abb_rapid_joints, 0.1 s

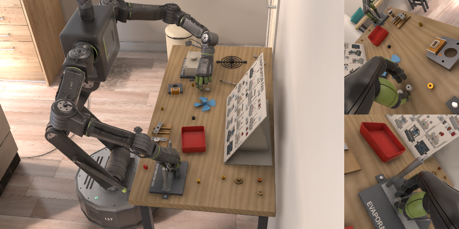R joints 83 86 -103 86 118 -40 -47, 439 -491 889, 0 0 -100, 86 50 0, 5, tips 15 36 124, 24 58 125, 6 55 125, -10 43 56, -22 42 51. L joints 73 29 -81 75 107 -66 -61, 504 54 896, 0 0 -100, 16 99 0, 26, tips 15 -27 124, 24 -67 125, 7 -67 125, -10 -40 66, -21 -39 60. Torso joints 437. Base. Camera 726 -1643 2193, -17 74 -65, 98 16 -7
T_ROB_R: MoveAbsJ [83.5,86.3,-103.4,86.4,118.3,-40.5,-46.6], vmax, fine, tool0;
T_ROB_R: g_MoveTo 5.0;
T_ROB_R: Set_thumb [15.2,36.2,124.3];
T_ROB_R: Set_index [23.9,57.6,125.4];
T_ROB_R: Set_middle [6.0,54.8,125.3];
T_ROB_R: Set_ring [-10.0,43.3,55.7];
T_ROB_R: Set_little [-21.8,41.7,50.5];
T_ROB_L: MoveAbsJ [72.9,28.5,-81.0,75.1,107.4,-66.0,-61.1], vmax, fine, tool0;
T_ROB_L: g_MoveTo 25.6;
T_ROB_L: Set_thumb [15.0,-26.7,124.5];
T_ROB_L: Set_index [23.6,-67.5,125.3];
T_ROB_L: Set_middle [6.5,-67.1,125.4];
T_ROB_L: Set_ring [-9.8,-40.0,65.8];
T_ROB_L: Set_little [-21.3,-38.6,59.6];
Set_torso [436.6];
Set_base [0.0,0.0,0.0];

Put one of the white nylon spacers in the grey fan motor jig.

T_ROB_R: MoveAbsJ [83.4,86.2,-103.4,86.3,118.4,-40.4,-46.8], vmax, fine, tool0;
T_ROB_R: g_MoveTo 4.9;
T_ROB_R: Set_thumb [15.2,35.2,124.3];
T_ROB_R: Set_index [23.9,58.6,125.4];
T_ROB_R: Set_middle [6.0,55.8,125.3];
T_ROB_R: Set_ring [-10.3,42.7,55.9];
T_ROB_R: Set_little [-21.3,41.2,51.4];
T_ROB_L: Set_thumb [15.1,-26.5,124.5];
T_ROB_L: Set_index [23.6,-67.2,125.3];
T_ROB_L: Set_middle [6.5,-67.3,125.5];
T_ROB_L: Set_ring [-9.8,-40.1,65.6];
T_ROB_L: Set_little [-20.7,-38.8,60.0];
